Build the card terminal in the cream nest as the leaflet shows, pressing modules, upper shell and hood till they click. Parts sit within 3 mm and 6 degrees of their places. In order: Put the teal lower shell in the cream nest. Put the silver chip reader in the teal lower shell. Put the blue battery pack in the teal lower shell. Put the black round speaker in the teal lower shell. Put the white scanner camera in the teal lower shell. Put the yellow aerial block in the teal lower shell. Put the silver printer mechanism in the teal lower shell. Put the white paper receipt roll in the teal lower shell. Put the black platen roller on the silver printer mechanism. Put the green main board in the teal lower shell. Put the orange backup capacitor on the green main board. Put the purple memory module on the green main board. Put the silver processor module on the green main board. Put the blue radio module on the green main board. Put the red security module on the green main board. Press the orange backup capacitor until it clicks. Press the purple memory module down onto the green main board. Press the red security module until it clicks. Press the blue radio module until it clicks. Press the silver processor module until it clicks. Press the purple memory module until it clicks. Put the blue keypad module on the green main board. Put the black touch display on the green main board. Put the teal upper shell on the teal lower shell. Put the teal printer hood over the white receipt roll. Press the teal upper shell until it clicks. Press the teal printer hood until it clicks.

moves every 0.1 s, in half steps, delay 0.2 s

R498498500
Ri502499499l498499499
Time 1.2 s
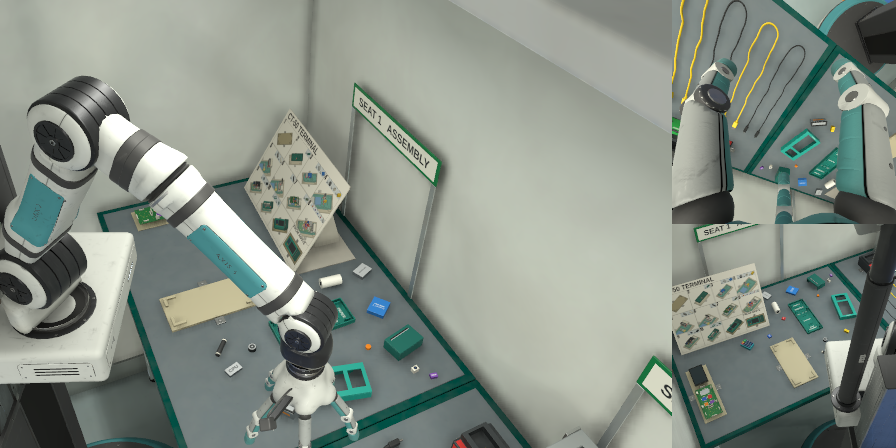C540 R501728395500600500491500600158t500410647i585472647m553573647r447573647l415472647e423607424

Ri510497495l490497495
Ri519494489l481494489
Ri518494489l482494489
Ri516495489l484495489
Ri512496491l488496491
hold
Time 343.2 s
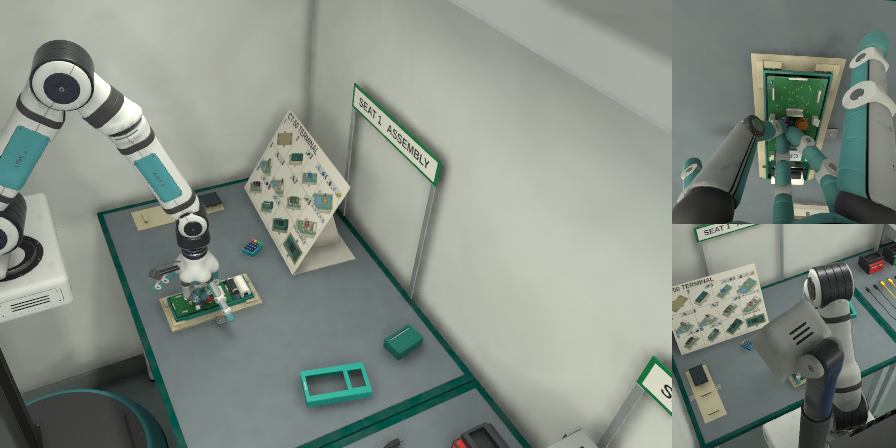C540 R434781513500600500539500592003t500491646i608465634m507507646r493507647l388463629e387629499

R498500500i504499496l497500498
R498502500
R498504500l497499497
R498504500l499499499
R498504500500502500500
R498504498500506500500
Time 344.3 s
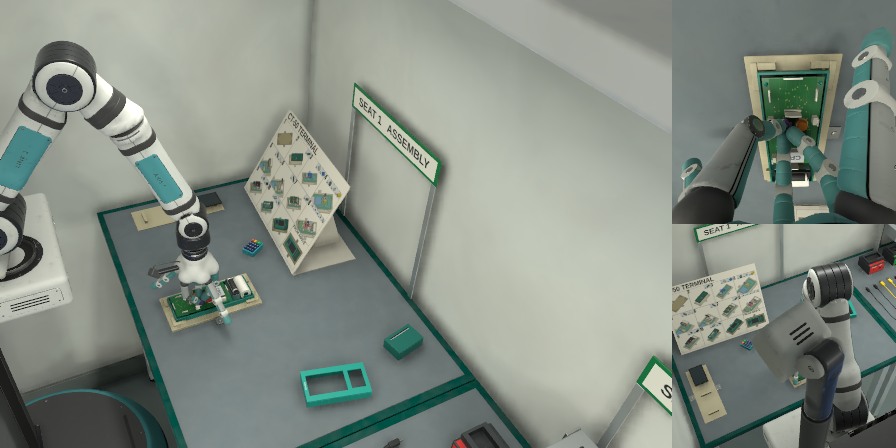C540 R434782513500600500549500587004t500490646i609465633m507508647r493509647l387463629e388630499

R498504498500538500500t500499501
R498504500500538500500
R498504500500536500500t500498501m499500500
R500504498500534500500
R500504498500528500500m499500499
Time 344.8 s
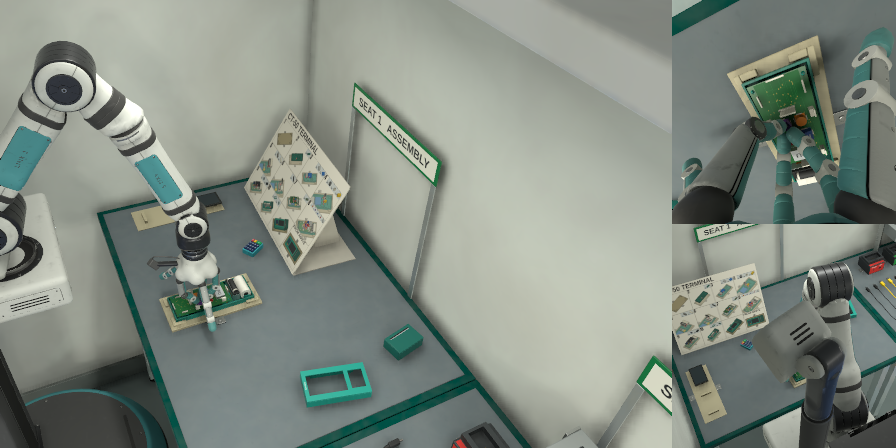C540 R434782513500600500575500566004t500491647i609465633m507508647r493509647l387463629e388630499

R498504498500522500500
R498504500500516500500
Rt500498501
hold
hold
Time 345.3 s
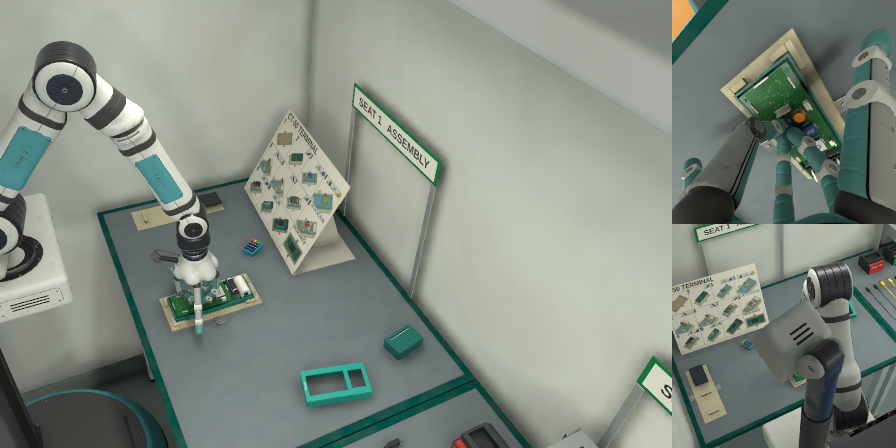C540 R434782513500600500588500548005t500491646i609465633m507508647r493509647l387463629e388630499

R498506498t500497501
R498510498
R498514498
R498518498
R498522498500502500500
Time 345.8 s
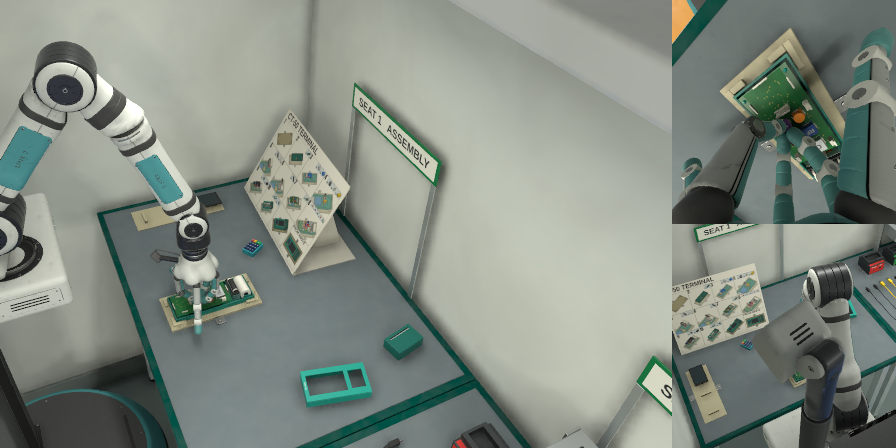C540 R434782513500600500589500546005t500491646i609465633m507508647r493509647l387463629e389630499

R498524500t500497501
R498526500t500503499i502499498m497497498r503496498l501501501
R498528498t500503499i501499499r504495497l503501503
Ri500499500l503501503
R500528500r503495497l503501503
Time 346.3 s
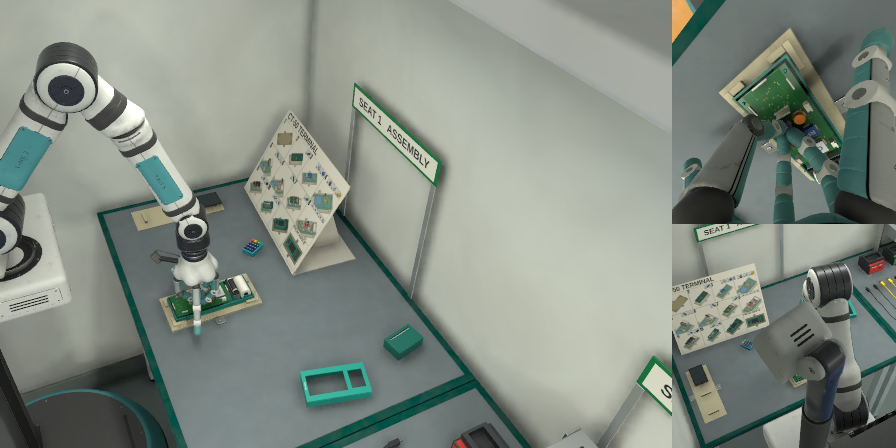C540 R434783513500600500589500545004t500491644i609465633m507509646r494509647l388463630e389631499

hold
Ri500501500
R500526500m497496498
R500518500
R500510500i499500501
R500498500i497500502
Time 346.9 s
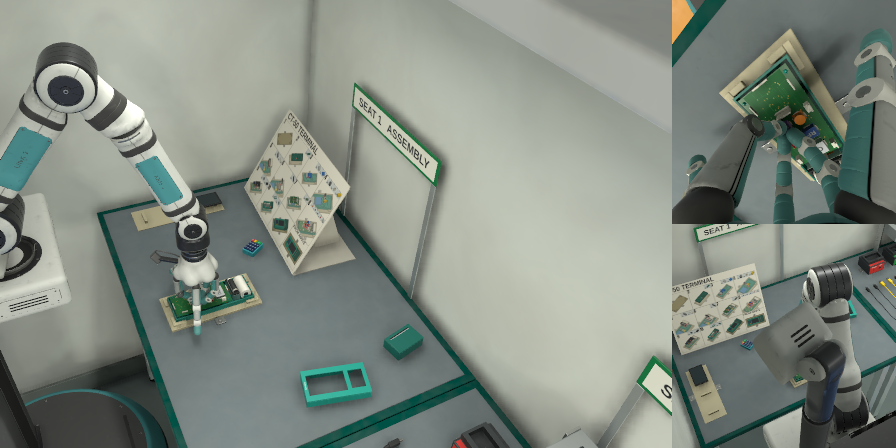C540 R434783513500600500589500545004t500492644i608465633m507509646r494509646l391465633e389631499

R498484500i498500501
R498466498t500503499m497497498
R498452498t500504498i498501502m496496497r504496497l501500501
R498452498i496502503r505496497l502501501
R498460498t500505497i494502504m495495496r505495496l503501502
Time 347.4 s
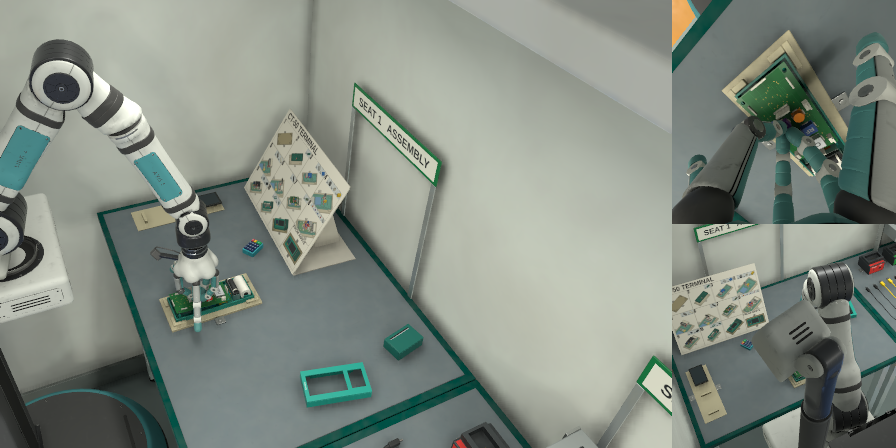C540 R434780513500600500589500545002t500492645i606465635m507507646r493507646l391465633e386628498

R498478498t500506496i496501503m495494496r506494496l503501503
Ri494502504m494494495l506502504
Ri493502504m495494496r506495496l506502504
R500498498t500505497i494502503m495495496r505495496l506502504
Ri495502503l507502504
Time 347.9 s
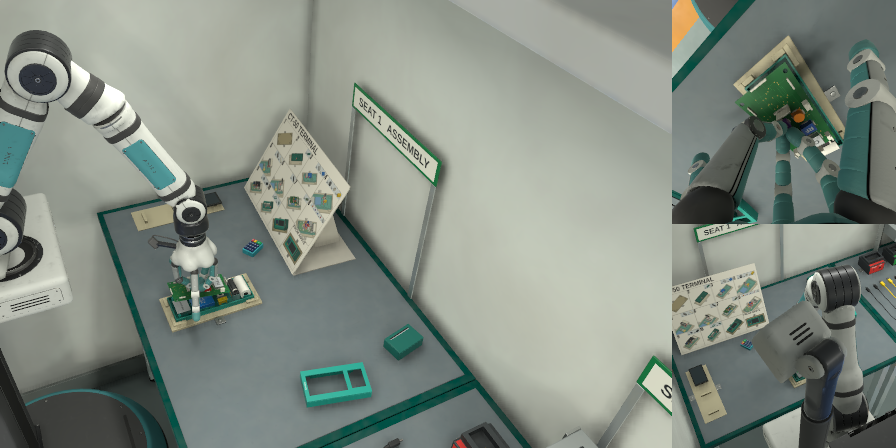C540 R434771513500600500589500545002t500492645i600467639m506508646r493507646l396466637e379624496

Ri495502503m496495496l507502504
Rt500504497r505496496l507502504
R498500500502500498500t500504498l506502503
R498502498503500496500i498501501
R496504497503500494500t500506496m494494495r506494495
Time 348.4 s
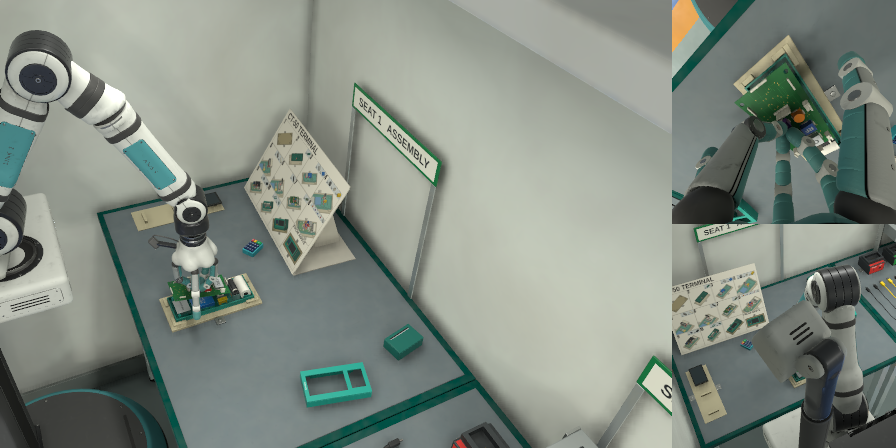C540 R434771513500600500589500545002t500492645i591470644m506508646r493507646l406469643e379624496

R496506497505498493500t500507496m494493495
R496508497505498493500m494494495
R497510496505500491500m494493495
R496512497507500491500
R496512497507498491500
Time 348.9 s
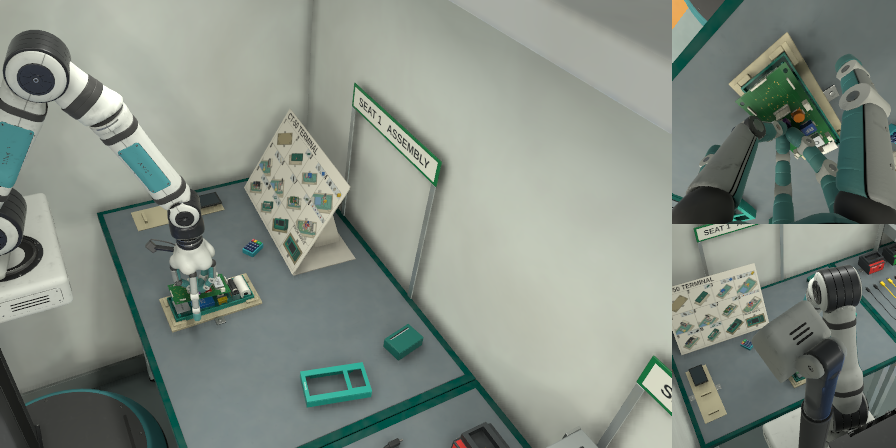C540 R434773513505600503589494546002t500492645i590471645m506508646r493507646l410471645e379624496

R496514497505498491500
R496512497505500491500t500506496m495494495
R496512497505500493500
R499510496503500494500
R499510496
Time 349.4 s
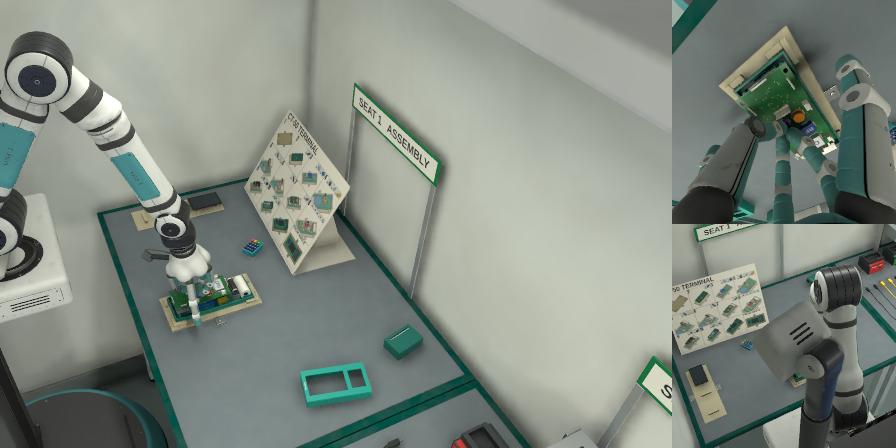C540 R433777513514599509587484546002t500492645i590471645m506508646r493507646l410471645e380625495

R498508498t500504498i499500500m496495497r505496497l501501501
Rt500505497
R498500500m495495496
hold
hold
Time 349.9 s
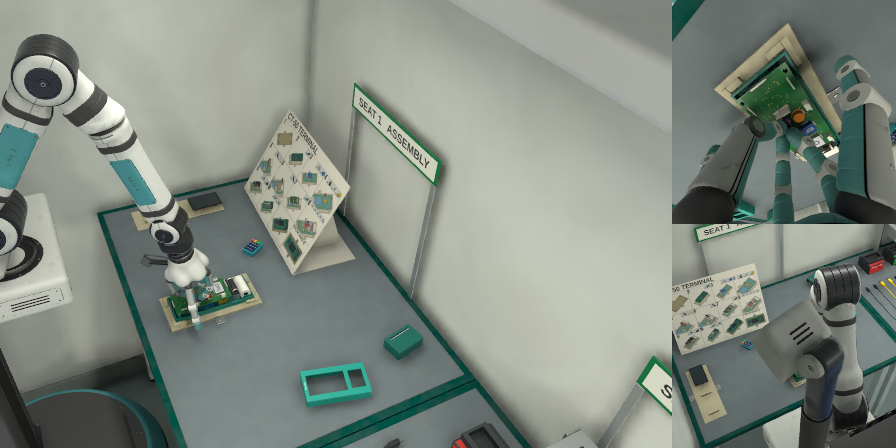C540 R433780512516598510587481546002t500492645i589471645m506508646r493507646l410471645e382626495

Rt500504498m496496497
hold
Rt500503498
R500500498r504497497
R500502498500498502500
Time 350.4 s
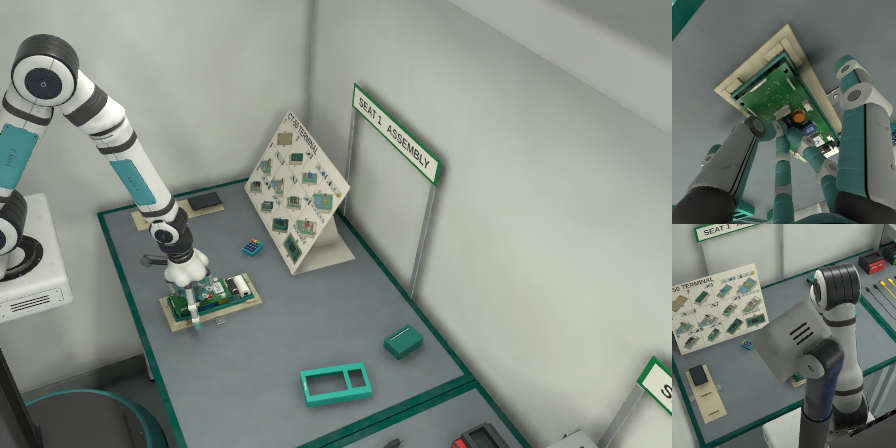C540 R433780513516598510587481546002t500492645i589471645m506508646r493507646l411471645e382626495

R500504498i501500500l499499499
R500504498500500502500t500504498r505496497
R500502498
R498502498m496495496l501500500
R498504498i499500500l501500500
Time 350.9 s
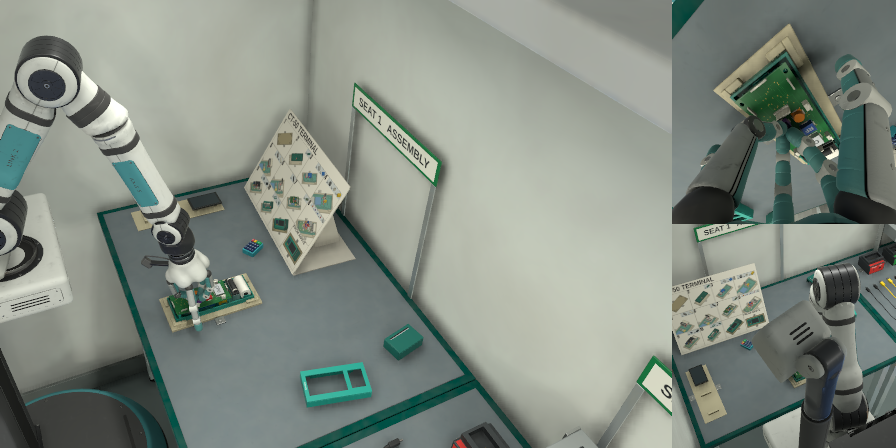C540 R433781512514598510587483547002t500492645i590471645m506508646r493507646l411471645e383626496

R498504498m496496497
R500504498
R500504498t500503498r504497497
hold
hold
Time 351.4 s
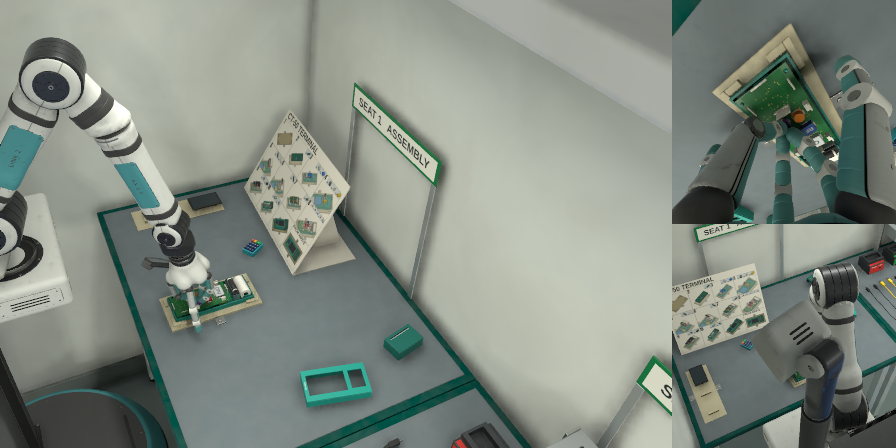C540 R433782512514599510587483546002t500492645i589471645m506508646r493507646l411471645e385627496

R498500500t500502499i503499499m497497498l497499499
Rt500499500i511496494m499500499r502500499l490497495
Rt500495502i518494489m501503500r499504500l483495490
Rt500493502i517494488m502504500r498505500l484495489
Rt500492503i512496491l488496491
Rt500493503i509497493r499502501l491497493
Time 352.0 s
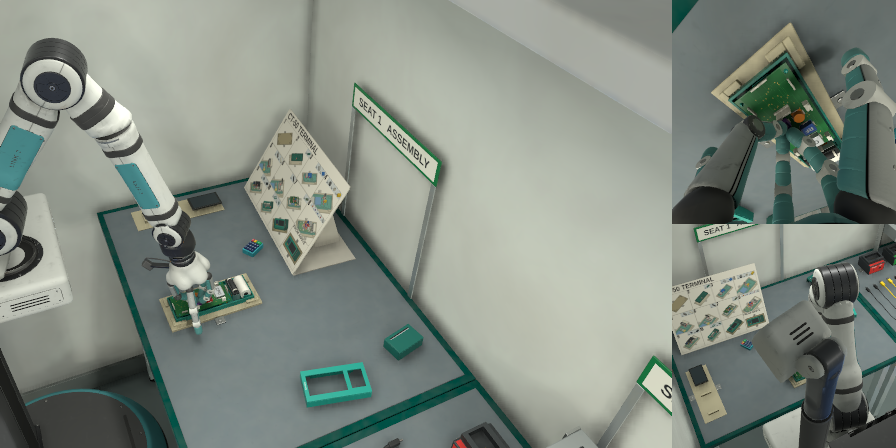C540 R433783512514598510587483546003t500492644i598468640m507508646r493508646l402468641e385627496

Rt500493503
R500500498t500493503l496499497
Rt500492503
R498500498
R498498500
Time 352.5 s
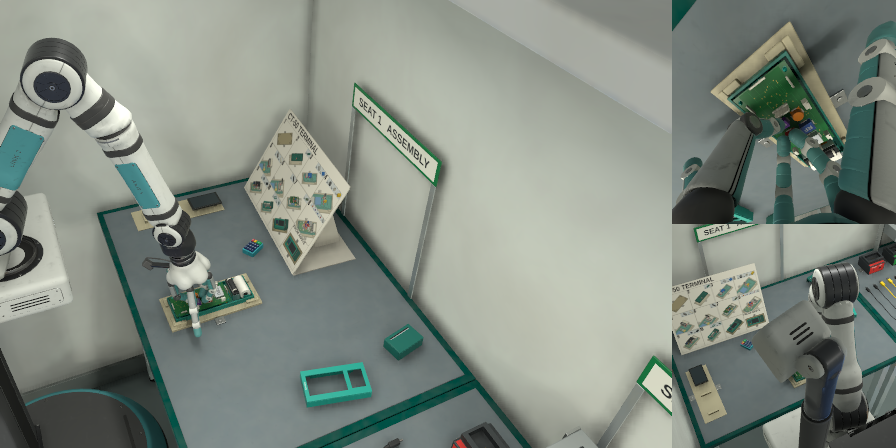C540 R434782513514598510587483546011t500488646i612464630m508512646r491512647l388463629e385627496

R498496500t500494503
R496496497
hold
hold
R498494500t500496502
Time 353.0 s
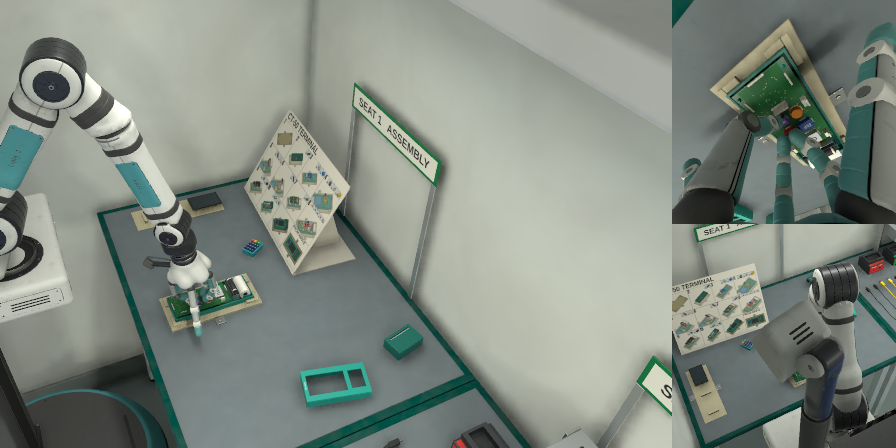C540 R434782513514598510587483546014t500484647i611464631m508512646r491512647l387463629e385627496

R500488500
R502478500497500504500
R504468501497500508500t500501500
R504466503492500513500t500504499
R504468503488500517500t500504498
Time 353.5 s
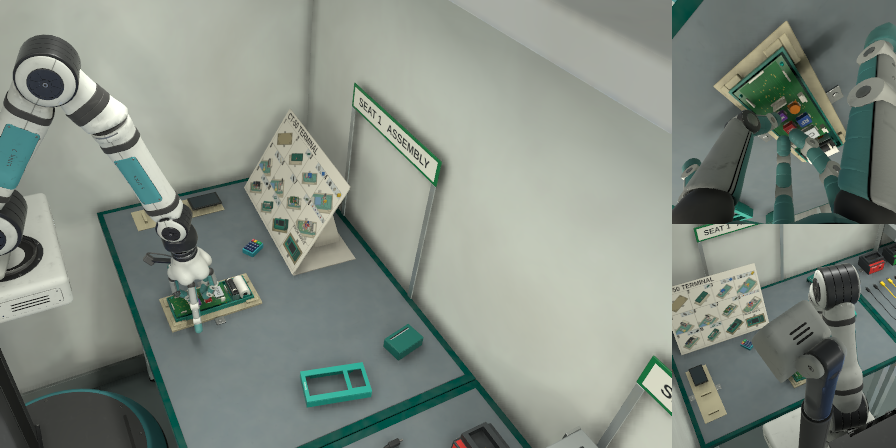C540 R434778513513599509587485547016t500481649i611464631m508512646r491512647l387463629e383626496

R504474501488500515500
R504482499492500511500
R500490498497500508500
hold
R498498498500500500500
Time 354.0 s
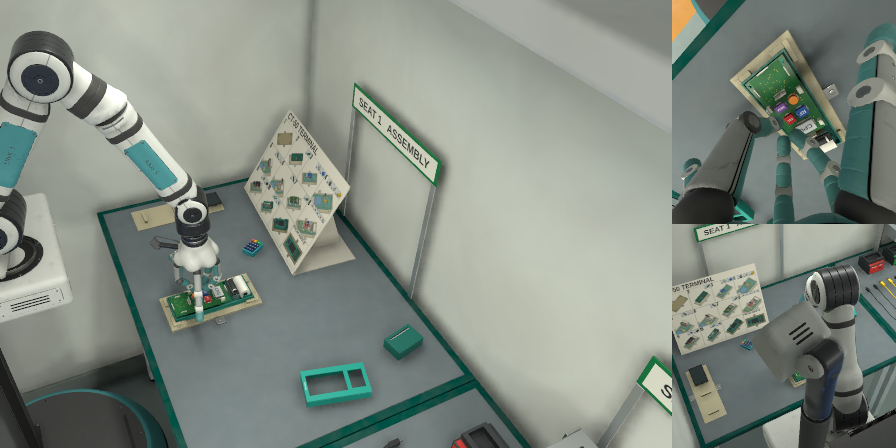C540 R435772513501600500588499547013t500485647i611464631m508512646r491512647l387463629e380625497

hold
R500500500t500498500m501502501r499502500
R505500511500498500500t500495500m503504501r497505500
R511502524t500492500m505507500r495507500
R522504545500494500500t500490500m506509500r494509500
R534506565500490500500t500489500m507510500r493510500
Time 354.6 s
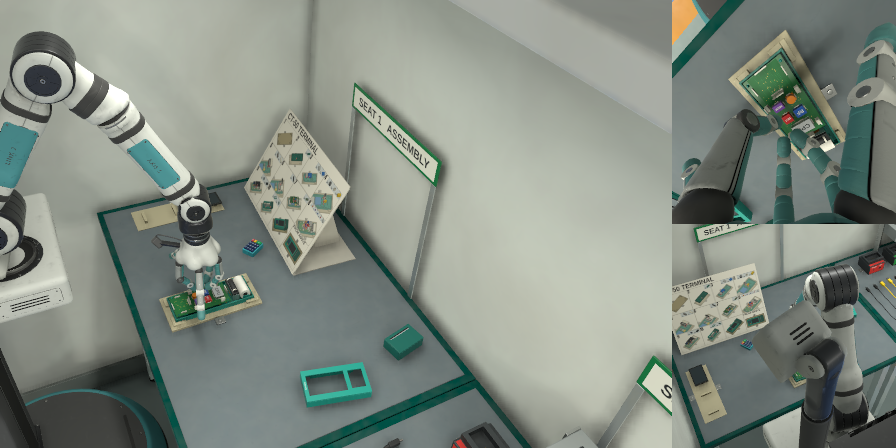C540 R436772515500600500588500548019t500482647i611464631m510514647r490514647l387463629e381625497

R540508578500490500500t500489500m507510500r493510500
R543508584502490498500t500489500m508510500r493510500
R543508586502488498500t500489500m507510500r493510500
R543508586502488500500t500491500m506508500r494508500
R543508586502488500500
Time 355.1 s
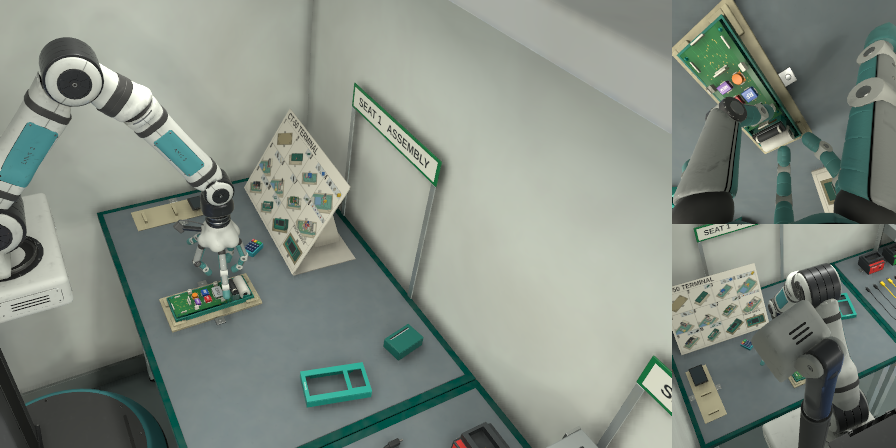C540 R446774535500600500583500555053t500465647i611464631m520528646r480528647l387463629e388631506

R543508586502488498500
R541510584500488498500
R540512578500490500500
R534514565502492500500
R526514550502492498500
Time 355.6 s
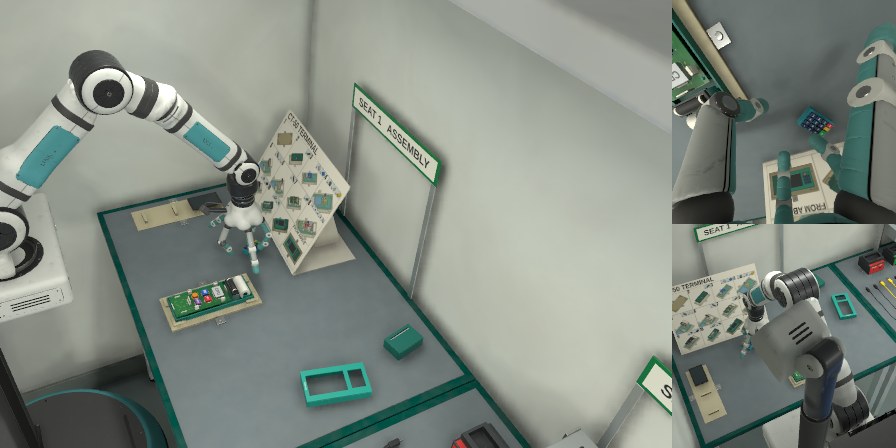C540 R458777560500600499576501565068t500458647i611464631m525534646r475534647l387463629e395642519

R516514530
R508514515
R503508504
hold
hold
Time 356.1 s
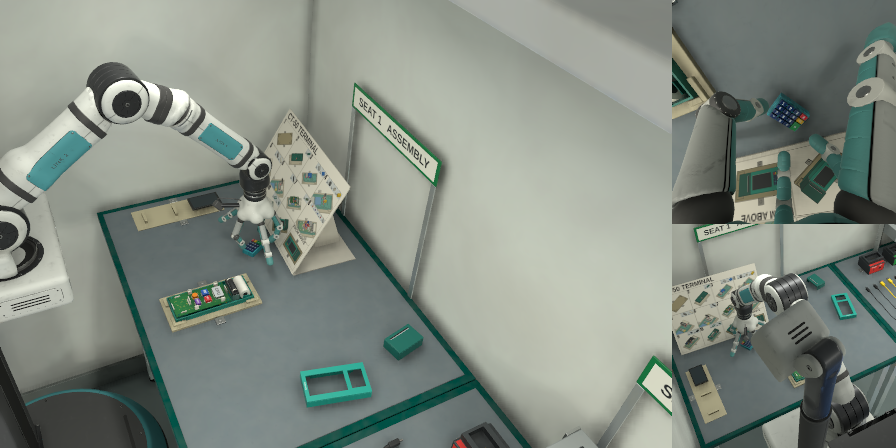C540 R463782570500600500574500568068t500458647i611464631m525534646r475534647l387463629e400651526

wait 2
R498510498502498502500
R499520496
R501520496
R500514498
R498514498
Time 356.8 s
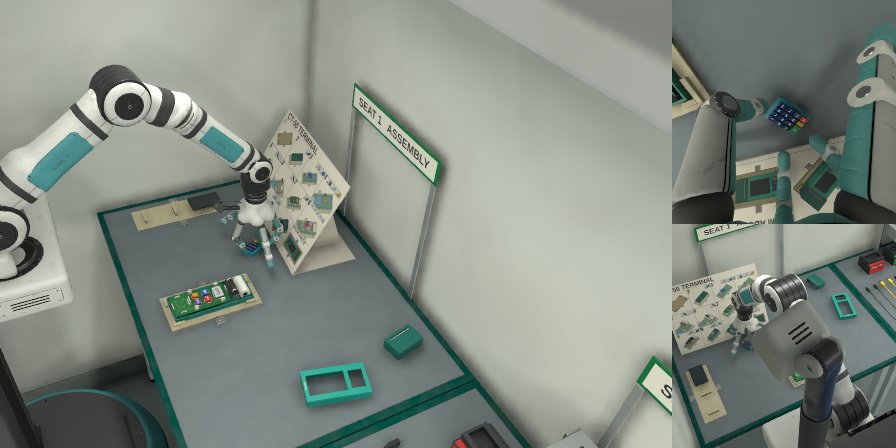C540 R463784570499600501573500568068t500458647i611464631m525534646r475534647l387463629e401653526

R498514498
R500510498
R500508498
hold
hold
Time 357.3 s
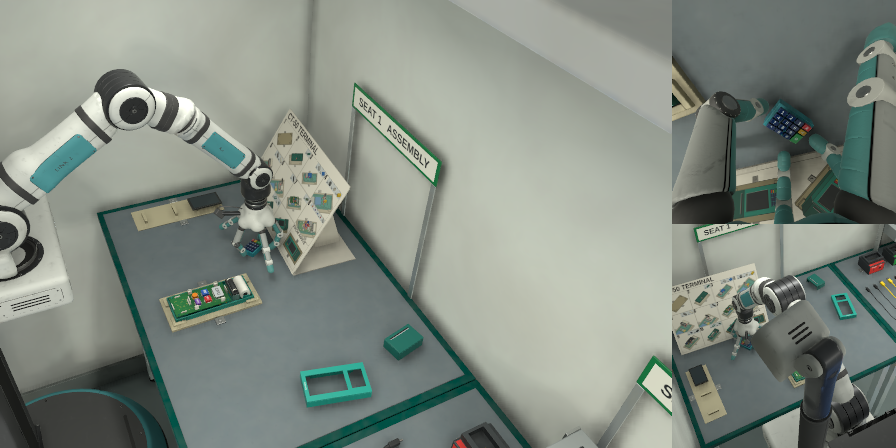C540 R463788570499600501573500568068t500458647i611464631m525534646r475534647l387463629e403656527

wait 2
Rt500502500m499499500r501499500
R499500496t500505500m497496500r503496500
Rt500509500m495493500r505493500
Rm494491500r506491500
Rt500505500m497496500r503496500
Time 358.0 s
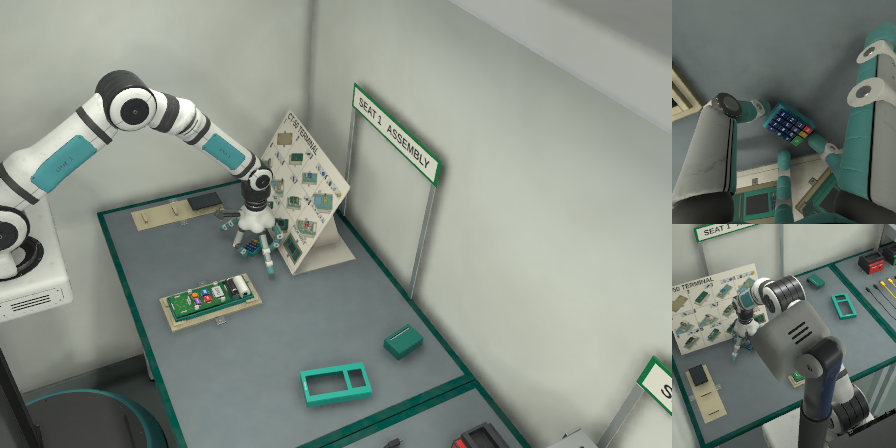C540 R463789570499600501573500568062t500461647i611464631m523532646r477532647l387463629e403656527

Rt500501500m501500500r503496500
Rt500504499i501500499m499498499r501499499l501500501
Rt500505498i498501502m497496498r502498499l504501503
Ri496501503r501499499l506502505
Rt500505498i496501504m497494498r501498499l506502505
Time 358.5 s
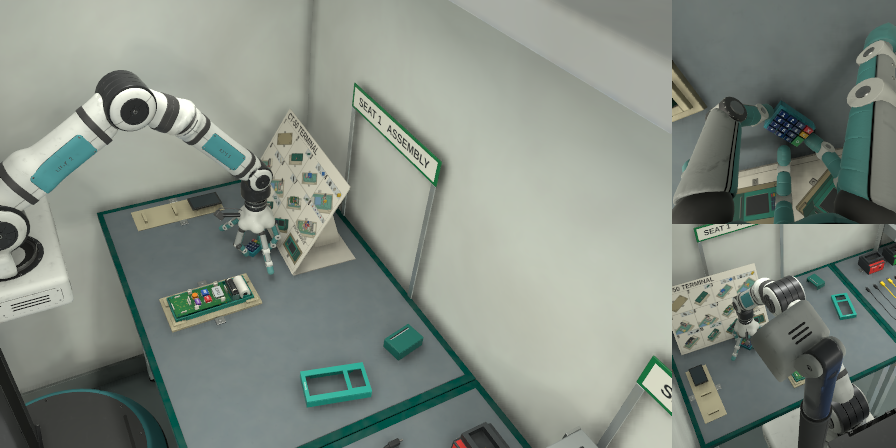C540 R463789570499600501573500568050t500467647i611464631m521529647r482525646l387463629e403656527

Rt500504499i496501503l506502505
Ri495502504l506502505
Ri495502504l506502505
hold
Ri497501502l501501501
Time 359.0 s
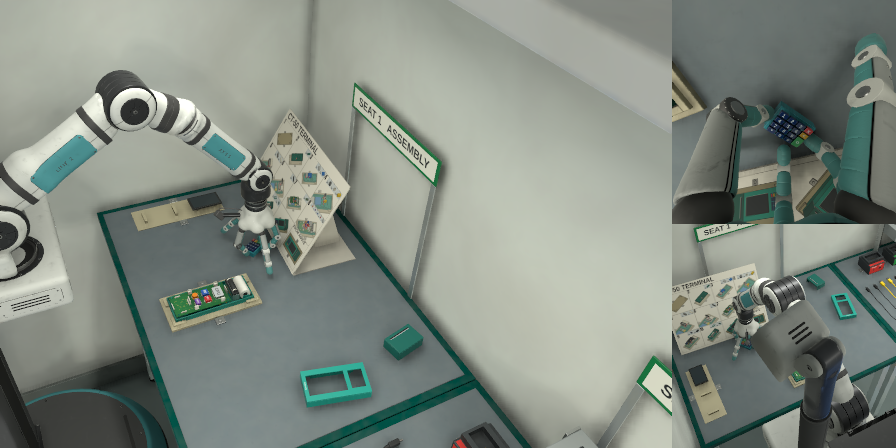C540 R463789570499600501573500568048t500468647i604466636m520529647r483523645l397466637e403656527

Rl498499499
hold
Ri498501501l498499498
R500494498
R500486498
R497474496500502500500i498500501
R490456485500514500500
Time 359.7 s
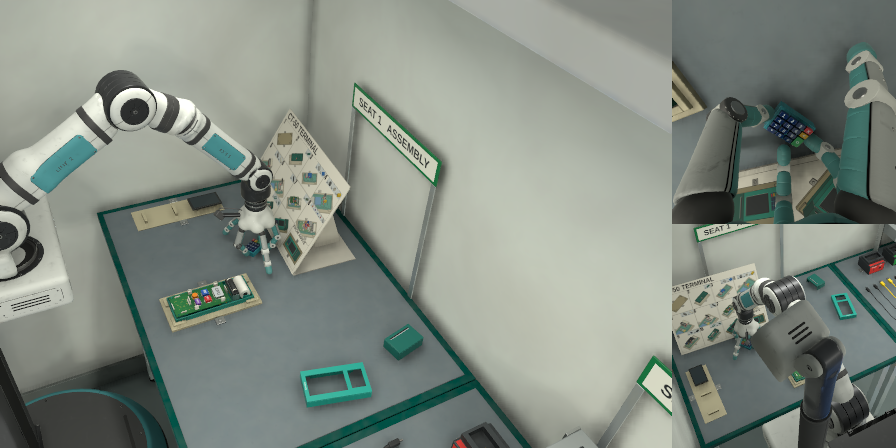C540 R463789570499600501573500568048t500468647i599468640m520529647r483523645l399467639e403656527

R480444471500526500500
R468450453500544500500
R458464438500562500500
R453480431500568500500
R451490431500568500500
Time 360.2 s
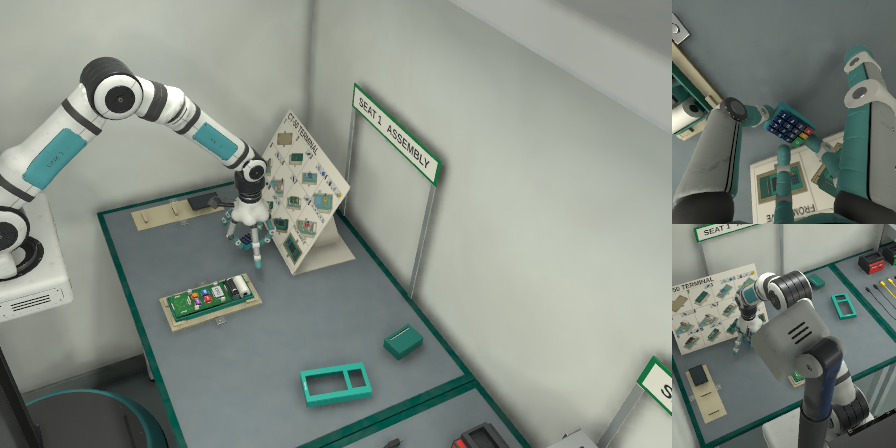C540 R459778564500600501585500552048t500468647i598468641m520529647r483523645l400467640e397646522

R451496431498568502500
R450496433498568502500
R450496433500568500500
R453496431500568500500
R453496431500568500500
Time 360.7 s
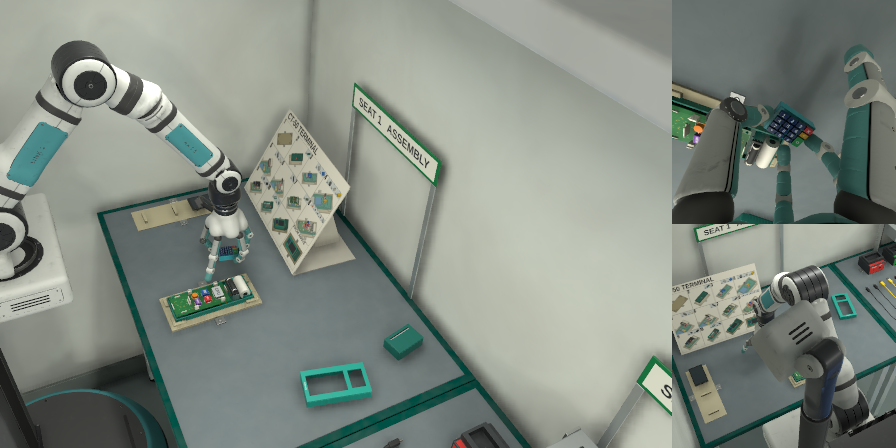C540 R447776548500600500600500496048t500468647i597468641m520529647r483523645l401467640e389635513

R453496431500568500500
R451496431500568502500
R451496431500568502500
R452496433498566500500
R454500435498564500500
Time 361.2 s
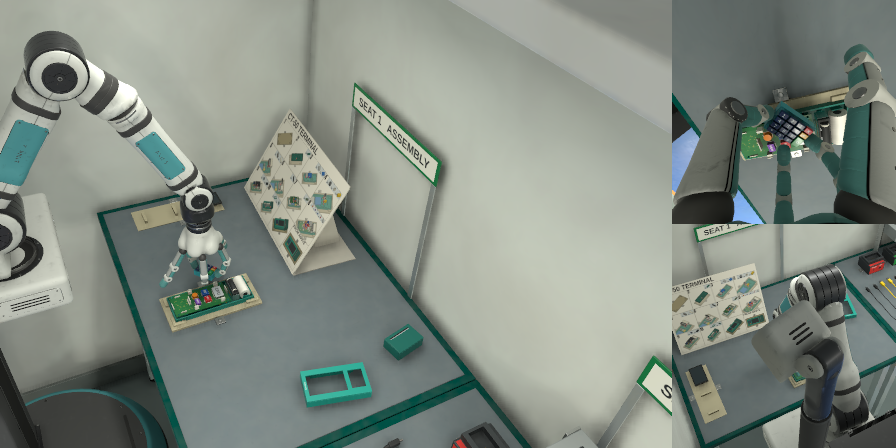C540 R433775527500600501572500431048t500468647i597468641m520529647r483523645l401467640e382627503

R461504444500556500500
R468508455500544502500
R478512471500528502500
R488512482500516500500
R495508491
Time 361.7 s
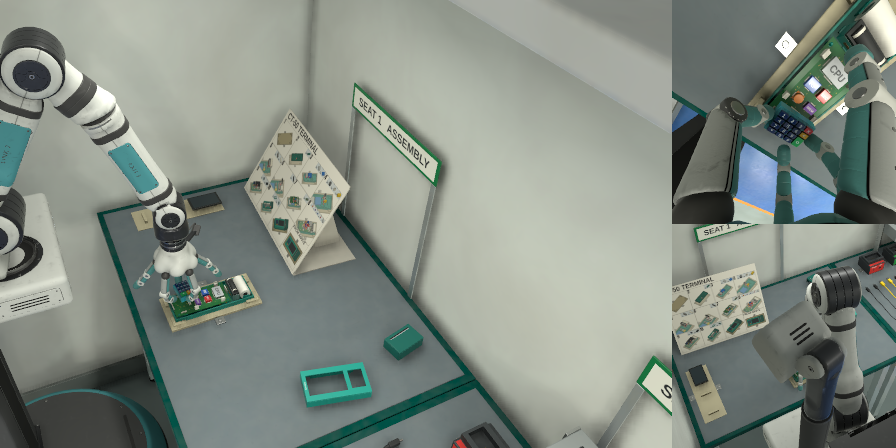C540 R422776511500600500525500403048t500468647i597468641m520529647r483523645l401467640e377623496

R496502497498502500500
hold
hold
R500500498502498500500
R500502500
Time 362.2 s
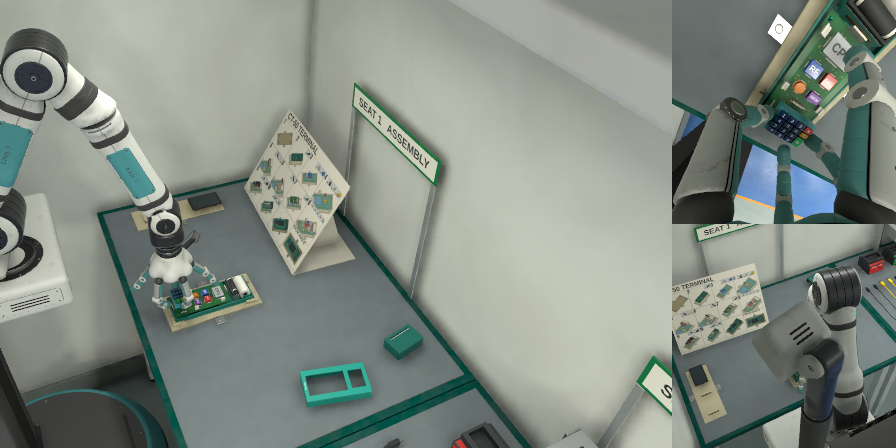C540 R420778509500600500517500401048t500468647i597468641m520529647r483523645l401467640e378624496

R498504500
R498502500500498500500
R498502500
R500504498
R500508498
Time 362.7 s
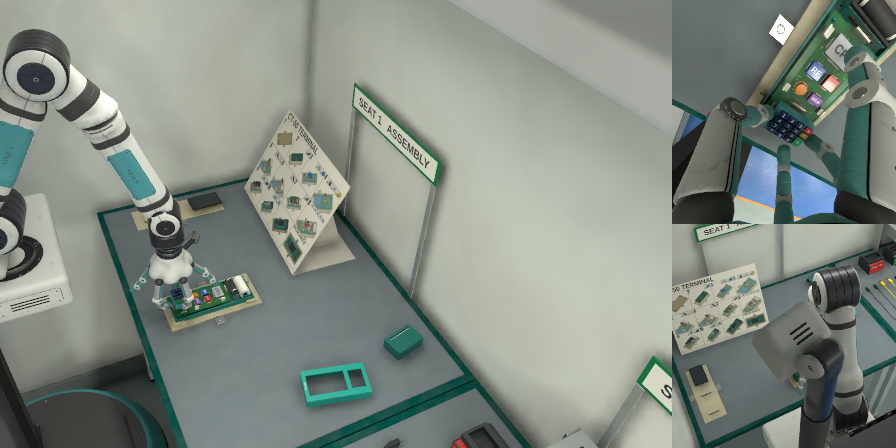C540 R420779509500600500518500402048t500468647i597468641m520529647r483523645l401467640e379624496

R498510498
R498512498
R500512498
R500508498
R498506498
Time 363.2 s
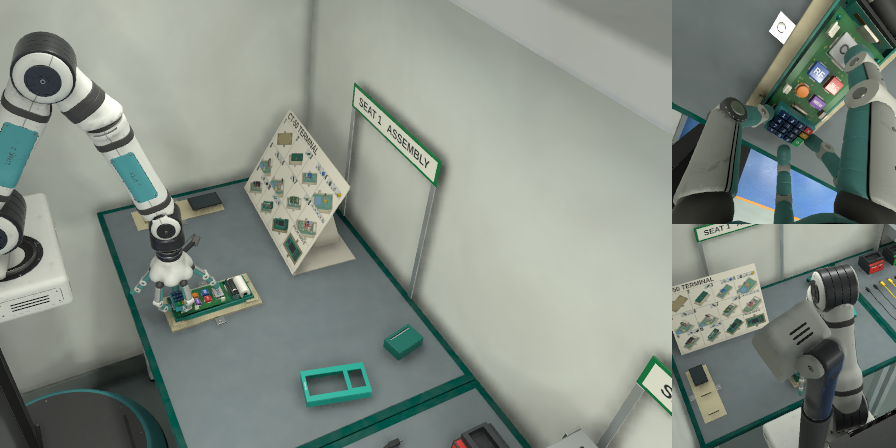C540 R420781509500600500519500402048t500468647i597468641m520529647r483523645l401467640e381625497

hold
hold
R500498500
hold
hold
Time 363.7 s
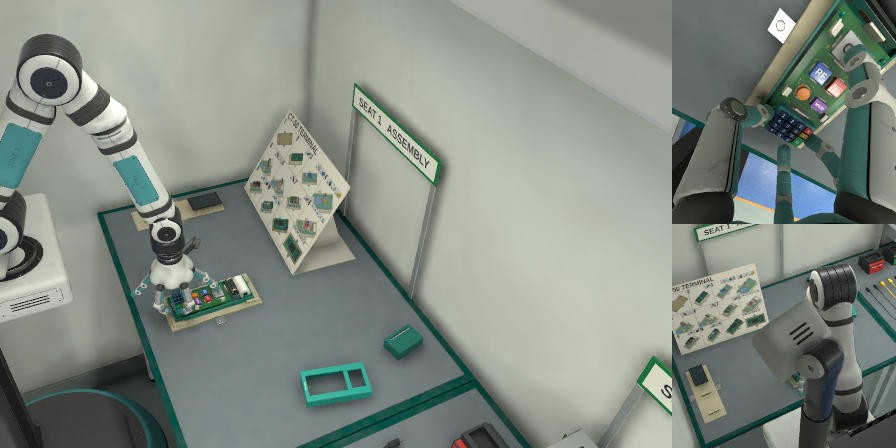C540 R420783509500600500519500402048t500468647i597468641m520529647r483523645l401467640e383626498

hold
Rt500502499m499497499l498499498
Rt500501500m500499500l499500500
Rt500499500m500501500r500501500
Rm501501500r499501500
Rt500499500m501501500r499502500
Rt500499500m501501500r498502500l501500501
Rt500495500i501500499m503504500r497505500l501500500
Rt500491500i508498495m505506500r494508501l493498495
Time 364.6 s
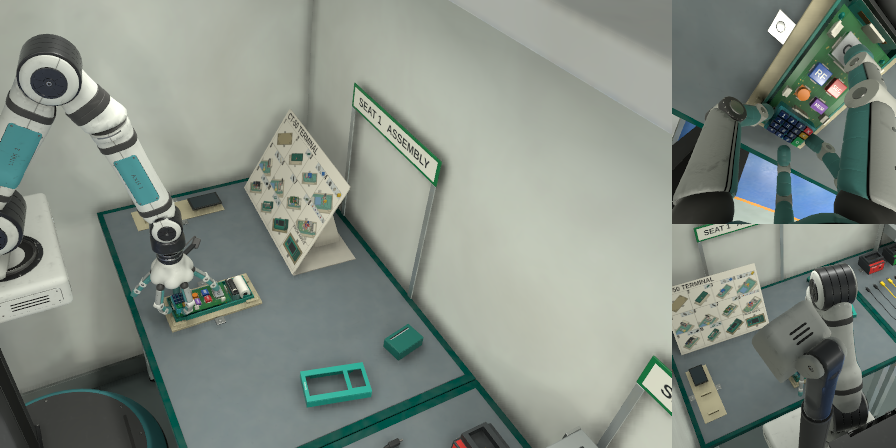C540 R420783510500600500519500402051t500466647i597468641m521530647r482525645l400468640e383626498

Rt500489500i511497492m507508500r492511501l490497493
Rt500491500i511496491m506507500r493510501l490497492
Ri508497493m503504500r495507501l493498494
Rm501501500l495498495
Ri503499498
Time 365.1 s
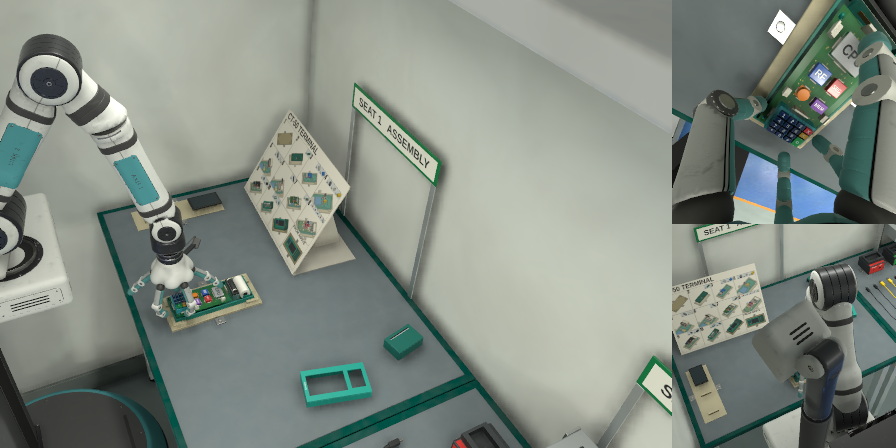C540 R420783510500600500519500402076t500454647i608465633m528539647r474536646l392465633e383626498

Ri502500499l498499498
R498498498
hold
R498492498
R498482498
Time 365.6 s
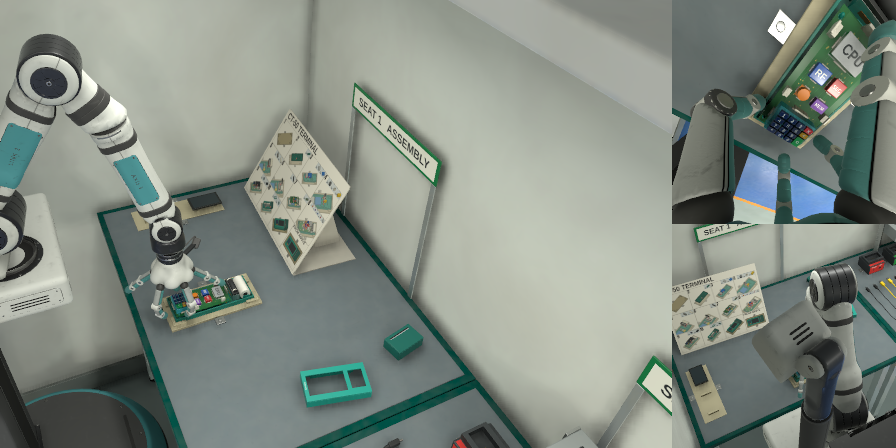C540 R420783509500600500519500402079t500452647i613464629m528539647r472538647l387463629e383626498

R499468506500492498500
R499456522500478500500
R498458546500460500500
R497474570500438500500
R499490585500424500500
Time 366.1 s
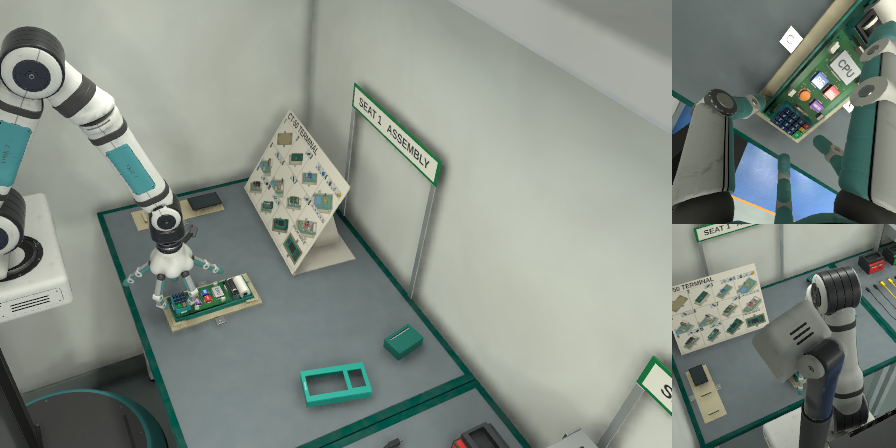C540 R420775513500600500530500405079t500452647i613464629m528539647r472538647l387463629e376623497

R499500587502420502500
R499502587502420502500
R499502587502420500500
R497502586502420500500
R497504586500422500500
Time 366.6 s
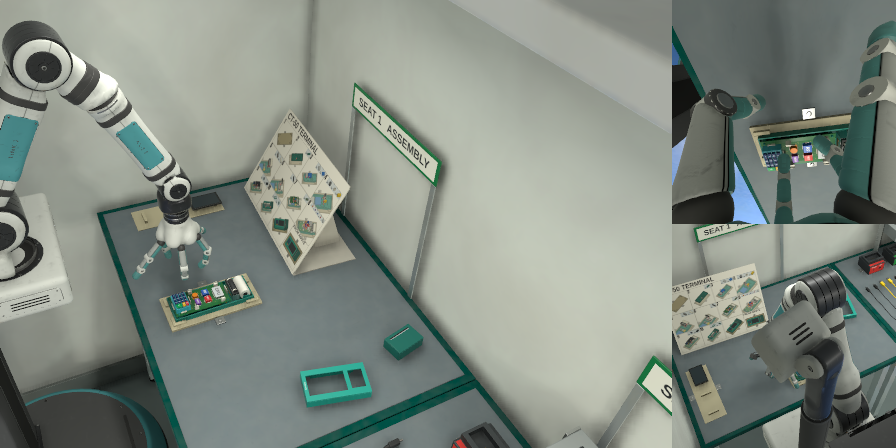C540 R420774537500600500586500449079t500452647i613464629m528539647r472538647l387463629e375624506

R499504587502422500500
R499504587502420500500
R499502585502420500500
R497502584502420500500
R497502586502420500500
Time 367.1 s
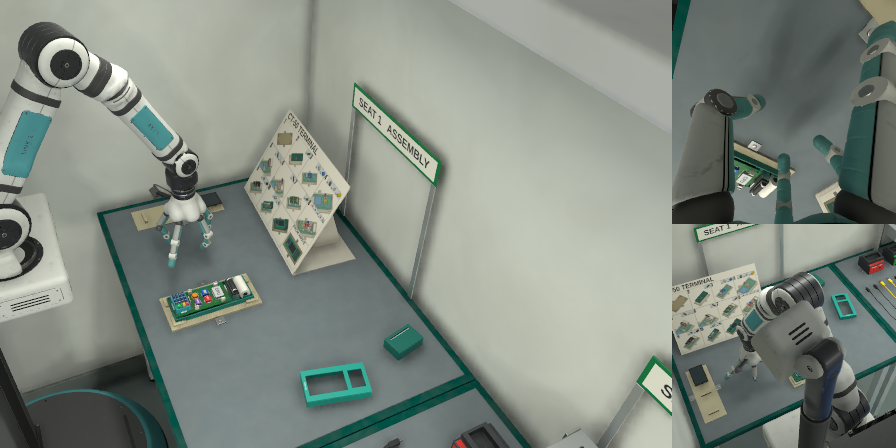C540 R419775561500600499597500523079t500452647i613464629m528539647r472538647l387463629e376629518

R497502586502422500500
R499502585502422500500
R499504585502420500500
R499504587502420500500
R499502587502420498500
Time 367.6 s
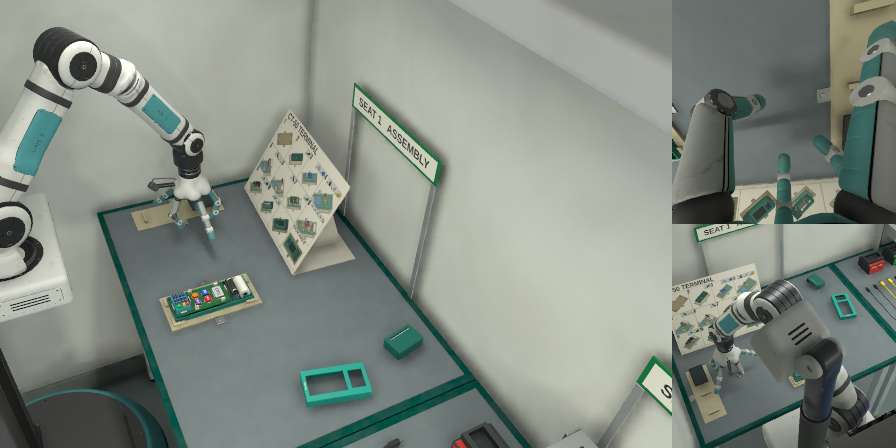C540 R418776583500600500561501579079t500452647i613464629m528539647r472538647l387463629e377637531

R499502585502420498500
R497504582500422500500
R498508576500430500500
R498510564502440500500
R498512546502454500500
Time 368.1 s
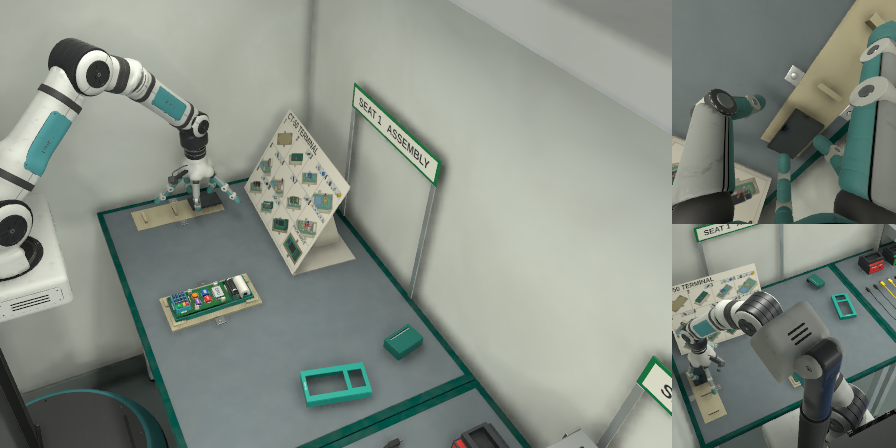C540 R418778610500600499482501598079t500452647i613464629m528539647r472538647l387463629e377647543

R498514528502472500500
R498510512502486500500
R500504502
hold
hold
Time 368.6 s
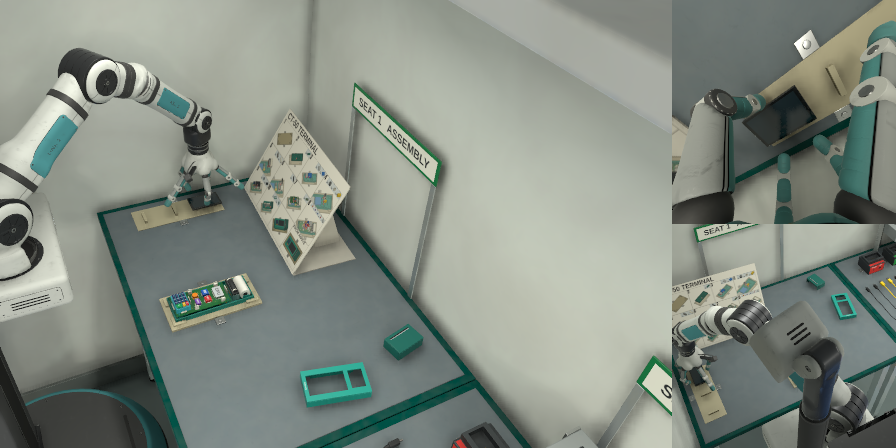C540 R417782620500600500453500588079t500452647i613464629m528539647r472538647l387463629e378655550

hold
hold
hold
R500496498
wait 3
R499510496500500498500
R501522494
R501524496
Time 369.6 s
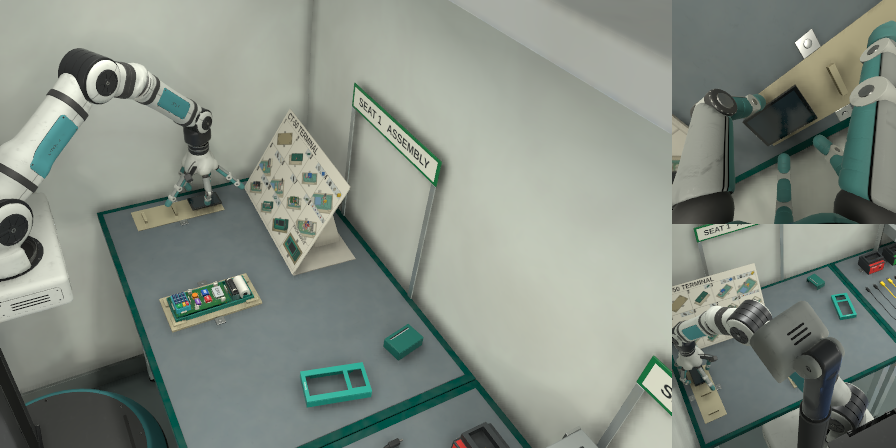C540 R418782620500600500453500588079t500452647i613464629m528539647r472538647l387463629e378656550

R500518498
R498512498
R498508498
R498504498
hold
